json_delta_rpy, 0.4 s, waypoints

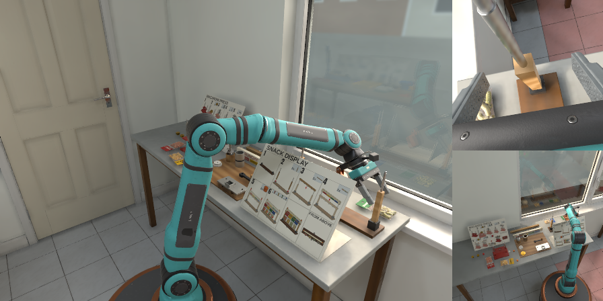R 790 -189 157, 23 -66 -71, -95 -32 0, 98. Base. Camera -15 -894 779, 28 86 -42, 95 -31 -2

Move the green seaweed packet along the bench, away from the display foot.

{"arm": {"position": {"x": -4.7, "y": 35.0, "z": 34.4}, "rotation": {"roll": 5.3, "pitch": -7.1, "yaw": -10.3}}, "base": {"forward": 0.1, "left": -0.2, "turn_left": 0.0}}
